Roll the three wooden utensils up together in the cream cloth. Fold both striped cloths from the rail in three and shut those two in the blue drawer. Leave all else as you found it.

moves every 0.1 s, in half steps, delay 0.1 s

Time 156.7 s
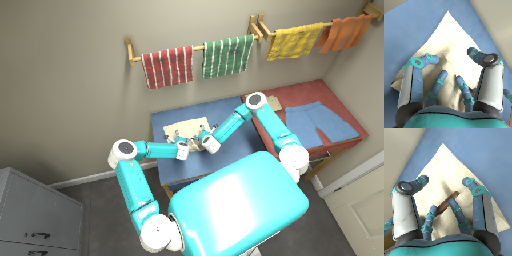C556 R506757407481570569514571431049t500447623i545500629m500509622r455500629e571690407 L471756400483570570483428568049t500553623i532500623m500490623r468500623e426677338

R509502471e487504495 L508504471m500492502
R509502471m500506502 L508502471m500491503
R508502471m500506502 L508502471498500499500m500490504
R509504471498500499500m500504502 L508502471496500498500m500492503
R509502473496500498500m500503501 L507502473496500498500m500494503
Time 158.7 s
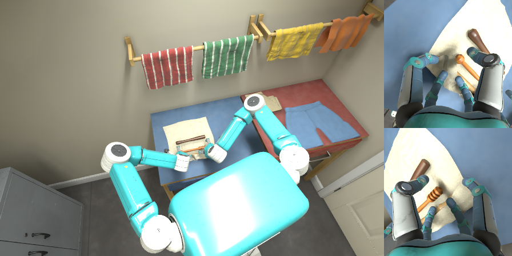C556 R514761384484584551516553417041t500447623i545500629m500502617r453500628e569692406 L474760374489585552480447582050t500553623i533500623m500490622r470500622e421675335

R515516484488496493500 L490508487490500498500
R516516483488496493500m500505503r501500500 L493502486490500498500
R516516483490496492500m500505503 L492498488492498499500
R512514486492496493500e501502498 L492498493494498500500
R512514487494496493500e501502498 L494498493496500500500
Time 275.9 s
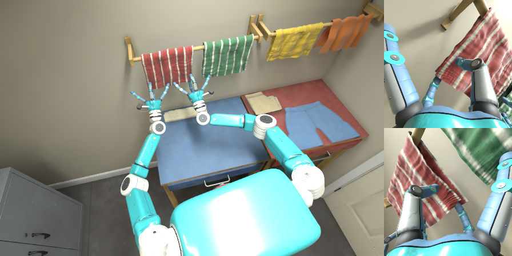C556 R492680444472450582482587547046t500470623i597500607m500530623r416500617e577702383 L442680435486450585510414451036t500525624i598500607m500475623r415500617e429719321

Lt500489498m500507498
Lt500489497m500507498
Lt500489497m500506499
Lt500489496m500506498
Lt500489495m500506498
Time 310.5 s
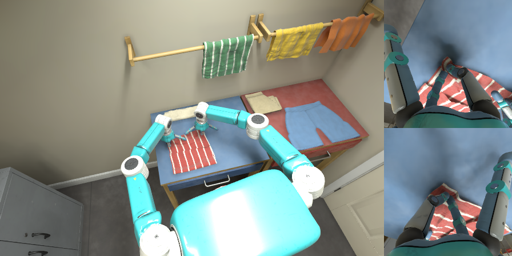C556 R505764416500600500516500401000t500494625i596500609m500503626r404500608e567697382 L456762400500600500484500599000t500505625i596500609m500491625r404500609e434699332

Rt500522485i493500505m500474477r505500504 Li495500504r505500504
Rt500521486i494500504m500474479r505500504 Li495500504r505500504
Ri495500504r505500504 Li495500504r505500504
Ri494500504r506500504 Li494500504r506500504
Rr506500504 Li494500504r506500504
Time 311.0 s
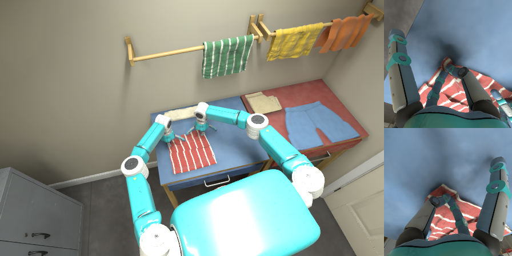C556 R505765416500600500516500401000t500498624i589500614m500505624r411500614e567697382 L456763400500600500484500599000t500505624i589500614m500492625r411500615e434699332

Ri494500504r506500504 Li494500504r506500504
Ri494500503r506500503 Li494500503r506500503
Ri494500503r506500503 Li495500503
Rr506500503
Ri496500502 Li497500502r504500502
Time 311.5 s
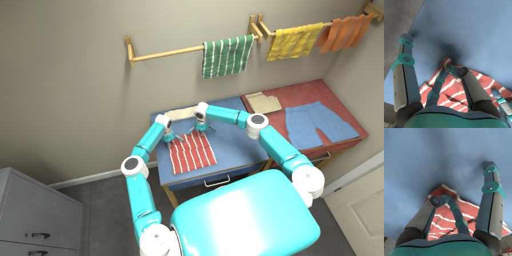C556 R505765416500600500516500401000t500498624i580500620m500505624r420500619e567697382 L456763400500600500484500599000t500505624i580500620m500492625r420500620e434699332

Rr504500502 Li498500501r504500502
Li499500500
R501502498
R501500498 Li499500500
R501496498i499500500 Li498500501
R501492498
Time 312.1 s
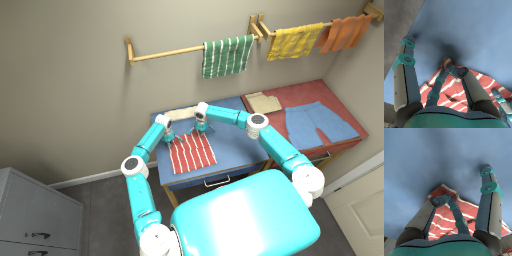C556 R505765416500600500516500401000t500498624i576500622m500505624r424500622e567697382 L456763400500600500484500599000t500505624i578500621m500492625r424500622e434699332

R501488498
R501486498
R501488498 Li499500500
R499492497
R499494497t500499500i507500497m500497499r493500497
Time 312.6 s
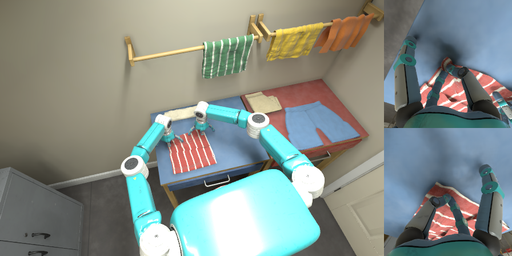C556 R505762416500600500516500401000t500499624i575500622m500506625r425500622e568696382 L456763400500600500484500599000t500505624i576500622m500492625r424500622e434699332

R501496498i513500493r487500493
Ri515500491r485500491
Rt500501499i513500492m500496498r488500492
Rt500502498i509500494m500495497r492500494
Ri505500496r495500496
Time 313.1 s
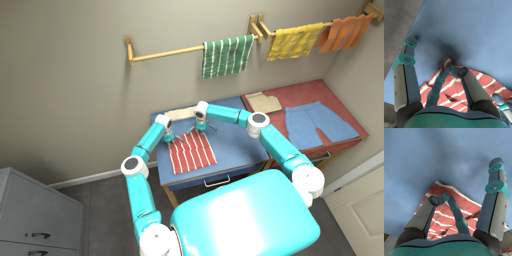C556 R505762416500600500516500401000t500496624i590500614m500507625r410500614e568696382 L456763400500600500484500599000t500505624i575500622m500492625r424500622e434699332

Ri502500498m500495497
Rt500499499i501500499m500499498r498500498
Rt500488501i502500498m500510500
R499496497t500477501i502500498m500520499r498500498
R500496496500498500500t500480499i503500497m500521499
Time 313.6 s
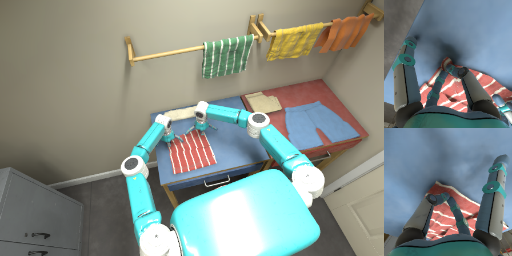C556 R505762416500600500516500401001t500493624i593500612m500507624r405500610e568696382 L456763400500600500484500599000t500505624i575500622m500492625r424500622e434699332

R500496496500496500500t500487499r499500499
R502498496500496500500t500495499i503500497
R500498496500496500500
R500496496500496500500
R500496496500496500500
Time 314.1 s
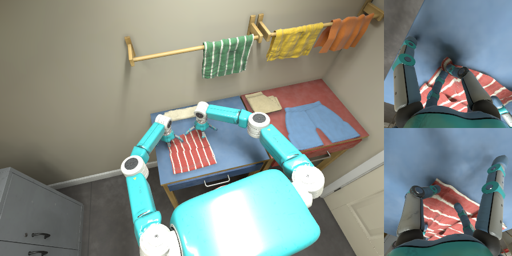C556 R505762415500600500519500402042t500472623i591500613m500527623r404500608e569696382 L456763400500600500484500599000t500505624i575500622m500492625r424500622e434699332

hold
R500496496500498500500
R500496496500496500500
hold
R501498498
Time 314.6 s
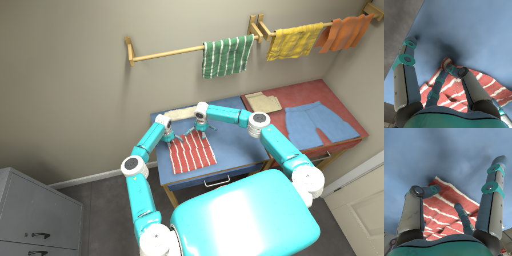C556 R505762414500600500522500402042t500472623i591500613m500528623r404500608e569696383 L456763400500600500484500599000t500505624i575500622m500492625r424500622e434699332

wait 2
R500500500
R499504502
R499508502
R499510502
R499510502
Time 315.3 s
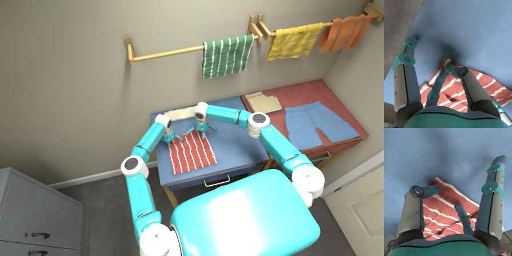C556 R505763415500600500522500403042t500472623i591500613m500528623r404500608e569697382 L456763400500600500484500599000t500505624i575500622m500492625r424500622e434699332

R500508500
R500508500
R500506500
R501506498
Rm500500501
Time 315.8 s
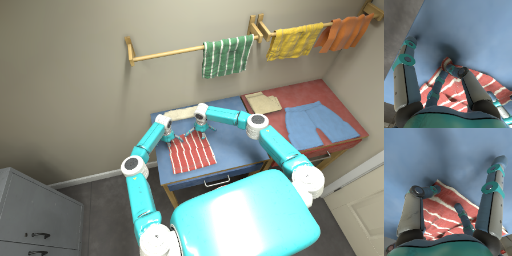C556 R505765415500600500522501403042t500473623i591500613m500528622r404500608e568698382 L456763400500600500484500599000t500505624i575500622m500492625r424500622e434699332

Rt500498500
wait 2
Rm500501501
Rt500499501
hold
Rt500502501i505500495m500497501
Rt500504500m500496500
Rt500505500
Rt500505500m500495500
Rt500505500
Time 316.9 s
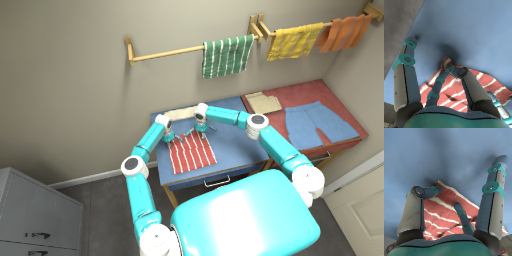C556 R505765415500600500522500403036t500475623i592500612m500525623r404500608e568698382 L456763400500600500484500599000t500505624i575500622m500492625r424500622e434699332

Rt500504500m500496500
Rt500504500m500496500
Rt500504500m500496500
Rt500504501
Rt500503501m500497501
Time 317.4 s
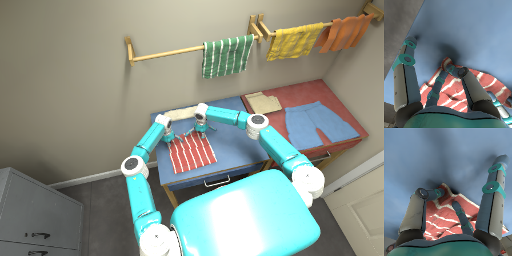C556 R505765415500600500523500403024t500482623i592500612m500520622r404500608e568698382 L456763400500600500484500599000t500505624i575500622m500492625r424500622e434699332

Rt500504501m500497501
Rt500504500m500496500
Rt500505500m500495500
Rt500504500m500495500
Rt500504501
